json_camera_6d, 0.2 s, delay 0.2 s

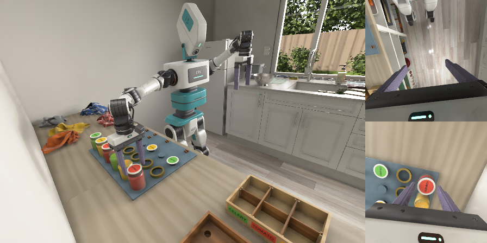R -202 186 687, 7 91 42, -66 35 -66, 73. L 357 -219 993, 7 91 41, 71 -34 62, 128. Base. Camera 1419, -7 -91 -42
{"right": {"position": [-0.202, 0.186, 0.687], "rotation": [0.744, 0.231, -0.627, -0.664, 0.353, -0.659], "gripper": 0.073}, "left": {"position": [0.357, -0.219, 0.993], "rotation": [-0.700, -0.253, 0.668, 0.711, -0.336, 0.618], "gripper": 0.128}, "base": [0.000, 0.000, 0.000]}

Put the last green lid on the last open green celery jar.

{"right": {"position": [-0.176, 0.146, 0.699], "rotation": [0.591, 0.297, -0.750, -0.803, 0.298, -0.516], "gripper": 0.080}, "left": {"position": [0.357, -0.219, 0.993], "rotation": [-0.700, -0.252, 0.668, 0.711, -0.336, 0.618], "gripper": 0.128}, "base": [0.000, 0.000, 0.000]}
